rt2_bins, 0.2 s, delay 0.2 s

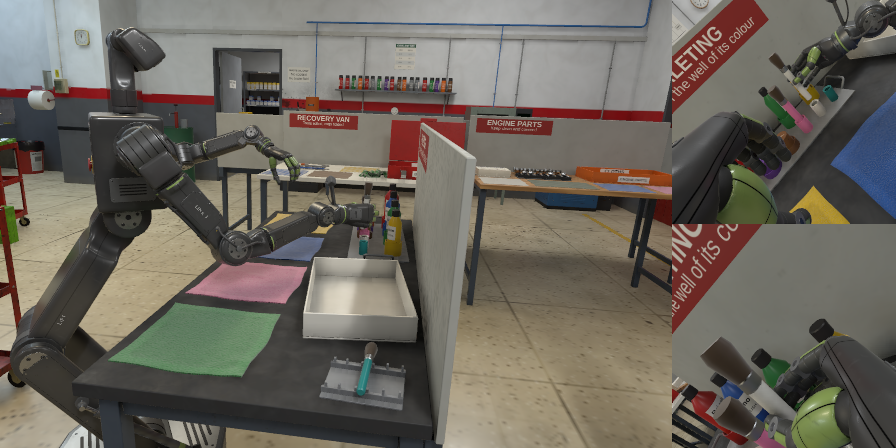R 726 -125 149, 65 74 -16, 76 -65 2, 12, tips 16 32 124, 21 59 126, 4 59 125, -12 56 121, -28 57 110. L 568 195 203, 17 -26 -95, -51 80 -31, 48, tips 15 -15 125, 21 -79 125, 4 -78 125, -12 -79 121, -28 -81 109. Base. Camera -73 -1372 481, 47 85 -25, 88 -47 4

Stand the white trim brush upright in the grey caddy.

0 128 128 128 128 128 128 255 128 128 128 128 128 128 128 128 128 128 128 128 128 128 128 128 128 128 128 128 128 128 128 128 128 128 128 128 128 128 128 128 128 128 128 128 128 128 128 128
